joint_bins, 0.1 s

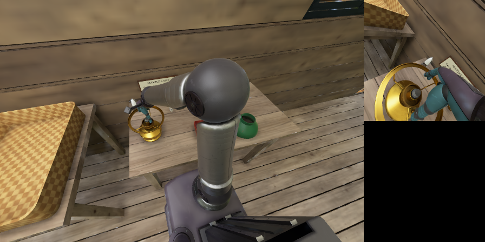R joints -20 16 1 109 4 19 -6, 515 200 197, 0 0 -100, 91 40 0, 96, tips 15 -11 123, 23 103 125, 6 101 126, -10 40 66, -21 39 59. Torso joints 591. Base. Head -17 52. Camera 14 132 730, 59 -18 -79, -29 -96 0

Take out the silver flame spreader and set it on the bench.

128 128 128 128 128 128 128 255 128 128 128 128 128 128 128 128 128 128 128 128 128 128 128 128 128 128 128 128 128
